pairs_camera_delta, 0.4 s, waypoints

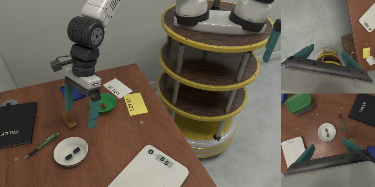R -192 66 738, -18 88 44, -75 -41 52, 110. L 420 -97 655, 0 75 67, -98 -13 15, 110. Camera 686, 0 -75 -66

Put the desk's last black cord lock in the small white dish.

done
